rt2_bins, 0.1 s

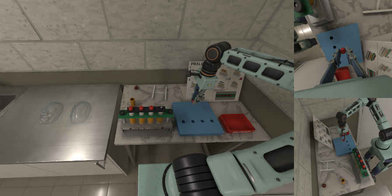R 409 -160 180, 1 -1 -100, 100 0 1, 21. Base. Camera 0 132 647, 68 -2 -74, -3 -100 0

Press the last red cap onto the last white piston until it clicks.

0 122 144 136 128 128 128 234 128 128 128
